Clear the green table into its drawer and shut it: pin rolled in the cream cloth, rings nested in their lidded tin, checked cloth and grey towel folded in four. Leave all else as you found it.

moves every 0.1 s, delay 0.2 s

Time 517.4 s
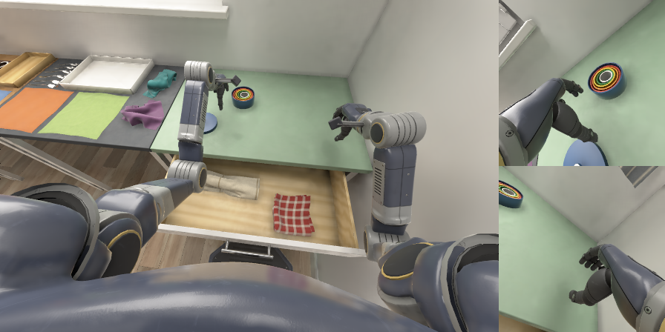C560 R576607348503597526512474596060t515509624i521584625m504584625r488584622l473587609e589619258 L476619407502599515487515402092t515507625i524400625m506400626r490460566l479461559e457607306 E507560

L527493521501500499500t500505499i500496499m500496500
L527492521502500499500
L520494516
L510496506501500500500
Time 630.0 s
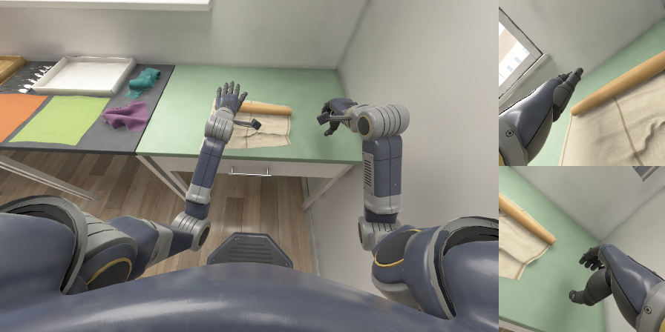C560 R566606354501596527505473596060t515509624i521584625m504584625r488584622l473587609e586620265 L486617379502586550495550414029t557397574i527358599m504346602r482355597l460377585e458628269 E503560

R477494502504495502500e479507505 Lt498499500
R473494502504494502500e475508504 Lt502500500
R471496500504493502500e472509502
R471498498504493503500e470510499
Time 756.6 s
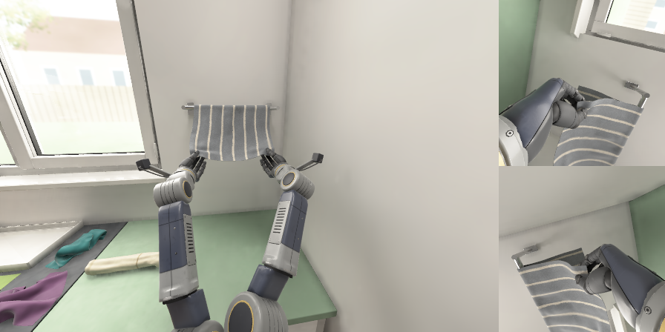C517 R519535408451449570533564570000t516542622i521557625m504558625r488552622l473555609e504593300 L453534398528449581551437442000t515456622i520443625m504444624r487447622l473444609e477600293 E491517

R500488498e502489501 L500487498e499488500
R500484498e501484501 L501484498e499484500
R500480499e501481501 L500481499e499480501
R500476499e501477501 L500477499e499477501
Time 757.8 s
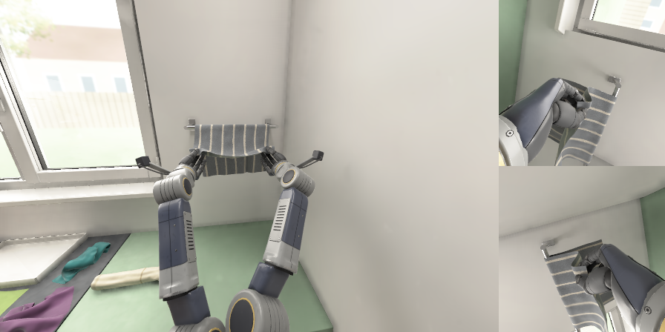C517 R519533408451449570533564570000t516542622i521557625m504558625r488552622l473555609e504592301 L453533398528449581551437442000t515456622i520443625m504444624r487447622l473444609e477599293 E491517

R500477498e500478501 L500478498e499477501
R500478498e501479501 L500478498e499479501
R500478499e501479501 L500478499e499478501
R500479499e501479501 L500479499e499478501
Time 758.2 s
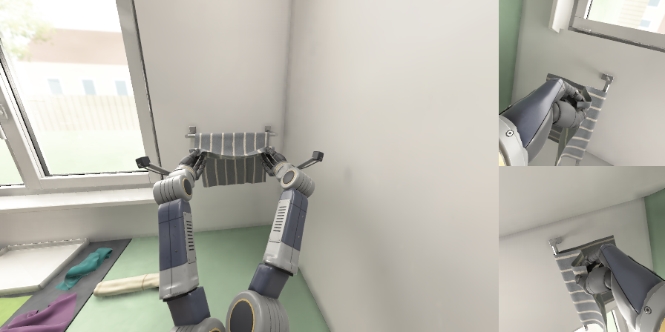C517 R519533408451449570533564570000t516542622i521557625m504558625r488552622l473555609e504591301 L453533398528449581551437442000t515456622i520443625m504444624r487447622l473444609e477598293 E491517

R500478498e501479501 L500479498e499479501
R500479498e501480501 L500479498e499480501
R500480498e501480501 L500479498e499480501
R500481498e501481500 L500481498e499480501
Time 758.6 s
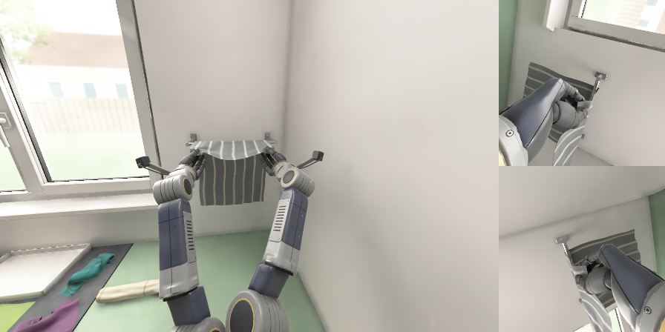C517 R519533408451449570533564570000t516542622i521557625m504558625r488552622l473555609e504591301 L453533398528449581551437442000t515456622i520443625m504444624r487447622l473444609e477598293 E491517

R500479498e501480501 L500480498e499480501
R500480498e501480501 L500480499e499480501
R500480499e501480501 L500480499e499480501
R500480499e501480501 L500480498e499480501
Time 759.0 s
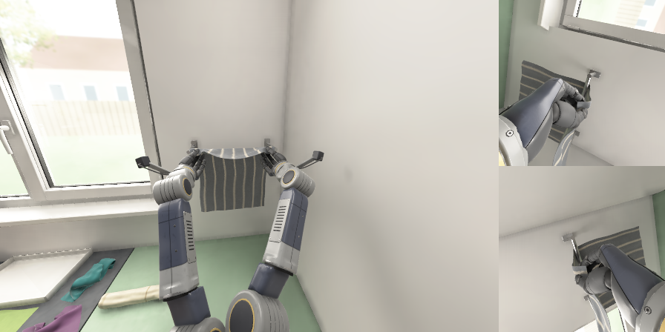C517 R519533408451449570533564570000t516542622i521557625m504558625r488552622l473555609e504591301 L453532398528449581551437442000t515456622i520443625m504444624r487447622l473444609e477598293 E491517

R500480498e501481501 L500480498i500509497e499480501
R500481498e501481501 L500481498e499481501
R500482498e501482500 L500482498e498482500
R500480498e501480501 L500480498l500501500e498480500
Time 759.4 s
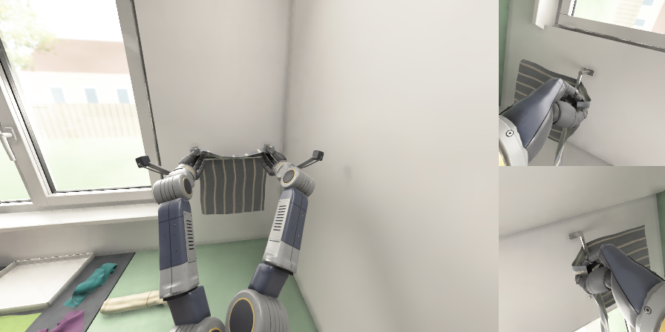C517 R519533408451449570533564570000t516542622i521557625m504558625r488552622l473555609e504592301 L453532398528449581551437442000t515456622i521443625m504444624r487447622l473444609e477599293 E491517

R500477498e501478501 L499478498e499478501
R500478498e501479501 L500479498e499478501
R500482498e501482500 L500482498e499481500
R500487498e501486499 L500486498t502489496m500502499e499485499
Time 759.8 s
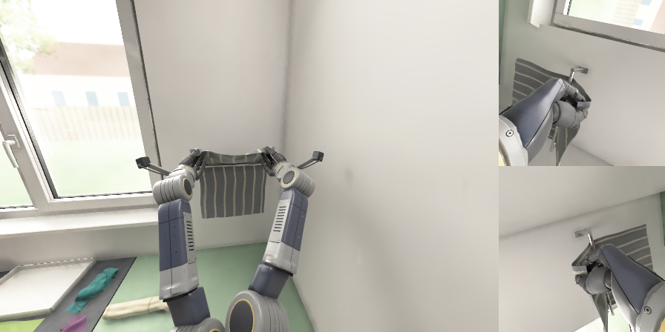C517 R519533408451449570533564570000t516542622i521557625m504558625r488552622l473555609e504592301 L453533398528449581551437442000t515456622i521443625m504444624r487447622l473445609e477599293 E491517

R500491498e501491500 L500491498e499490500
L500495498e498495501
Lm501503499r500501500
hold
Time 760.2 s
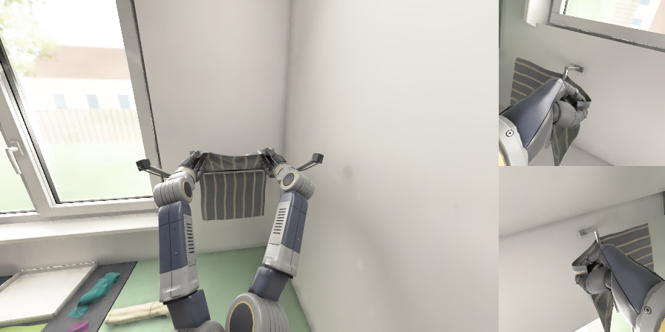C517 R519535408451449570533564570000t516542622i521557625m504558625r488552622l473555609e504594300 L453535398528449581551437442000t515455622i521443625m504444624r487447622l473445609e477600293 E491517

hold
hold
R500498498
hold
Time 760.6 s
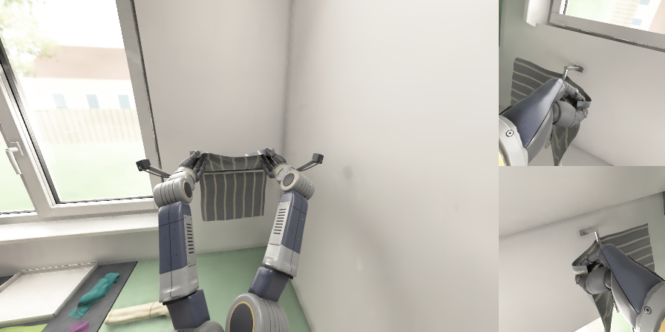C517 R519535408451449570533564570000t516542622i521557625m504558625r488552622l473555609e504594300 L453535398528449581551437442000t516455622i521443625m504444624r487448622l473445609e477600292 E491517

hold
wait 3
R501491493499500500500 L500491493499500499500e497495504
R501482488497500500500 L500483488497500499500e497490506
R501478486497500499500 L499478486497500499500e495488507
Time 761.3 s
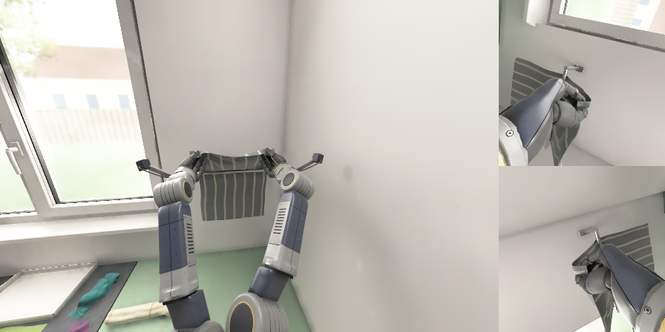C517 R520534407451449571533565569000t516542622i521557625m504558625r488552622l473555609e504593300 L453533397528449581551436443000t516455622i521443625m505444624r487448622l473445609e476600293 E491517

R501478486497500499500 L500478486497500499500e497486507
R501479486497500500500 L500479486497499500500e499485506
R501479487497500500500 L500480487497500500500e497486506
R501480487497500499500 L500480487497500499500e496483507
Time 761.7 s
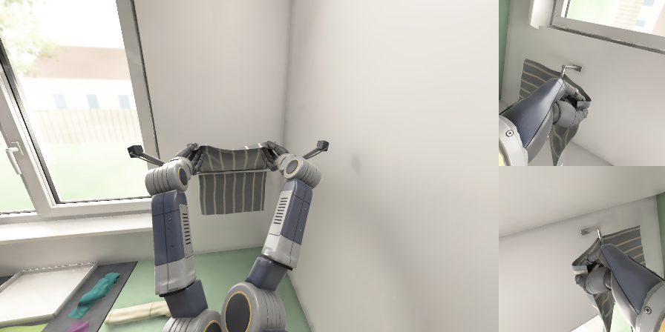C517 R520525402451453573533568566000t516543622i521557625m504558625r488552622l473555609e502585301 L453525392527453584551433446000t516455622i521443625m505444624r487448622l473445609e476594296 E491517

R501480487497500499500 L500480486497500499500e498483506
R501480486497500500500 L500480486497500499500e496484506
R501480485497500500500 L500480485497500499500e495483506
R500480485498500499500 L500481485497500500500
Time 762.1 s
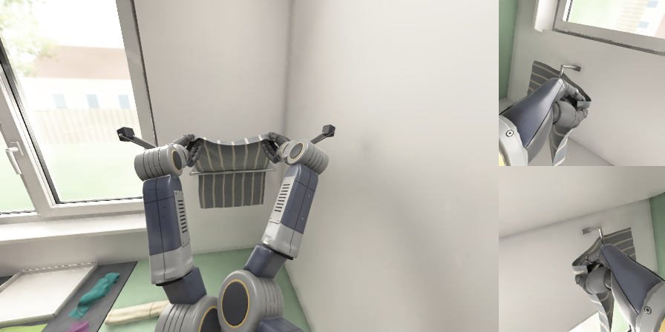C517 R520517397450457575534571562000t516543622i521557625m504558625r488552622l473555609e501578302 L453516387526457586550429449000t516455622i521443625m505444624r487448622l473445609e475587298 E491517

R500480484498500499500 L500481485497500500500
R500481484498500500500 L500482485
R500482484498500500500 L500482484498500500500
R500482484498500499500 L500482483498500500500
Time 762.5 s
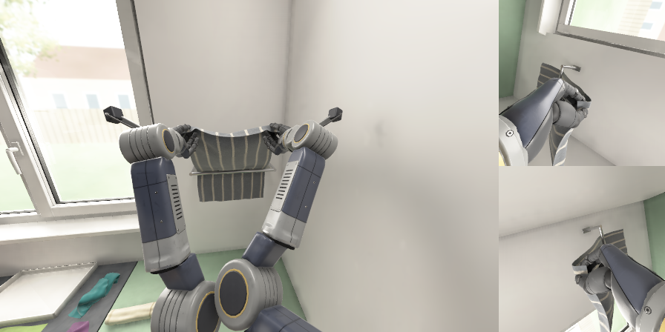C517 R521510392450460577534572560000t516543622i521557625m504558625r488552622l473555609e501572302 L453510382526460588549427452000t516455622i521443625m505444624r487448622l473445609e475582299 E491517

R500482484498500500500 L500481483498500499500e495484503
R500482484498500500500e500492499 L500482484498500499500e494483503
R499483483497500499500e501485499 L499482484497500500500e496482501
R500483483e501483498 L500483483
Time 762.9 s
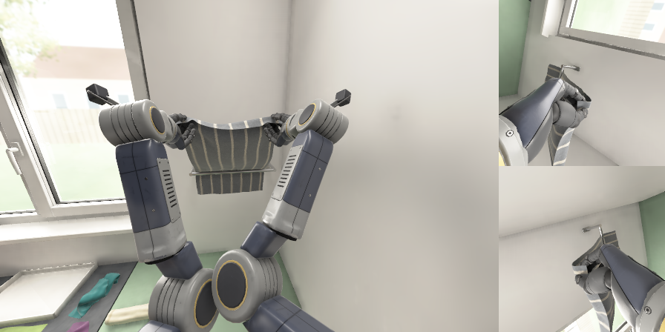C517 R520502385450463578535574557000t516543622i522557625m504558625r488552622l473555609e500564301 L453502375526463589549425455000t516455622i521443625m505444624r487448622l473445609e474573300 E491517

R500482483498499500500e501482497 L500483482499500500500
R500484482 L501484482
R501484481 L501484482
R501485481e504493502 L501485481
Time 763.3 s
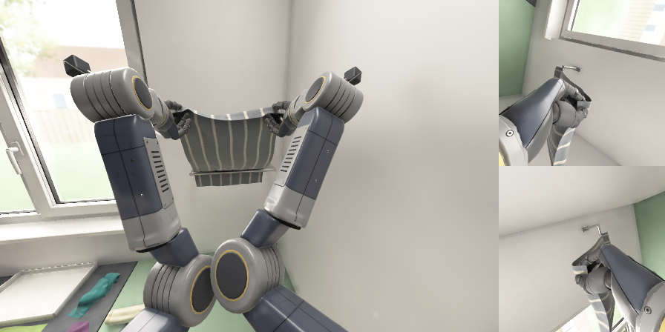C517 R520495379450466579535576555000t516543622i522557625m504558625r488552622l473555609e500558300 L453495369526465590549424457000t516455622i521443625m505444624r487448622l473445609e474567300 E491517

R501485481e508495506 L501485481
R502486482e510497508 L501485481500500500500
R501487483e511496508 L502487483
R501491488e508498506 L501491489
